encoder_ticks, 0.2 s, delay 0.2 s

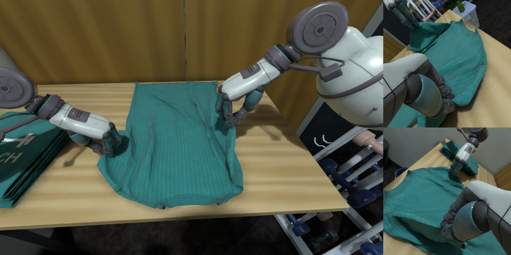R joints 93 51 -39 123 99 -86 -24, 589 -140 135, 5 0 -100, 4 100 0, 0, tips 20 50 154, 28 65 155, 6 64 155. L joints 106 75 -71 125 109 -62 -47, 571 240 43, 9 -1 -100, -3 100 -1, 0, tips 22 -45 154, 30 -63 155, 6 -60 154. Torso joints 279. Base. Head -3 44. Camera 260 -4 431, 72 -4 -70, -5 -100 0
3106,2634,1608,3448,3171,1068,1771,0,20,50,154,28,65,155,6,64,155,3259,2902,1245,3465,3284,1344,1518,0,22,-45,154,30,-63,155,6,-60,154,279,0,0,2048,2014,2550

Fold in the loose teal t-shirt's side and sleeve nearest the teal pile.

3060,2730,1655,3484,3188,1110,1714,0,24,72,146,28,48,149,7,57,152,3256,2918,1247,3482,3269,1358,1514,0,24,-68,146,29,-48,149,7,-56,152,278,0,0,2048,2014,2550
